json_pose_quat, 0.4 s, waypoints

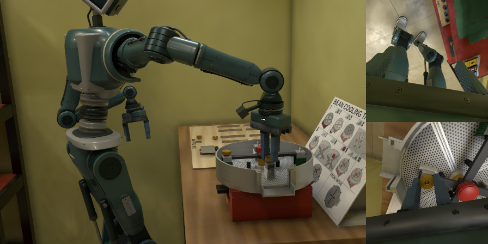R 220 -718 177, -1 1 -100, 0 100 1, 24. L 227 156 37, 0 -24 -97, 44 -87 22, 110. Base. Camera -527 -1516 549, 50 83 -24, 85 -52 -5
{"right": {"position": [0.220, -0.718, 0.177], "rotation": [0.003, 0.000, -1.000, -0.005], "gripper": 0.024}, "left": {"position": [0.227, 0.156, 0.037], "rotation": [0.117, 0.967, 0.223, -0.026], "gripper": 0.110}, "base": [0.000, 0.000, 0.000]}

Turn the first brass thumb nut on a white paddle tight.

{"right": {"rotation": [0.003, 0.001, -1.000, -0.005], "gripper": 0.039}}
